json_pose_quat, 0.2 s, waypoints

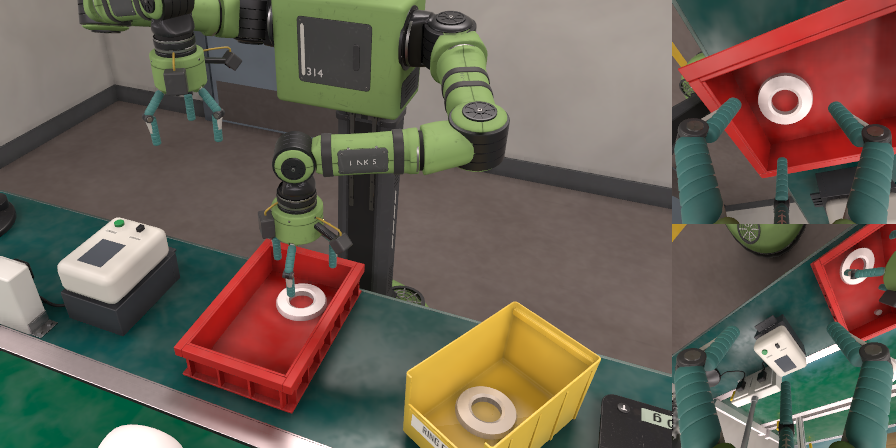R 440 -134 291, 0 0 -100, 0 100 0, 102. L 478 85 85, 0 0 -100, 99 17 0, 102. Camera 1190 450 760, -75 -31 -58, -39 92 0
{"right": {"position": [0.440, -0.134, 0.291], "rotation": [0.000, 0.000, 1.000, 0.000], "gripper": 0.102}, "left": {"position": [0.478, 0.085, 0.085], "rotation": [0.001, -0.644, -0.765, 0.000], "gripper": 0.102}}

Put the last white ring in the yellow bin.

{"left": {"position": [0.479, 0.085, 0.059]}}
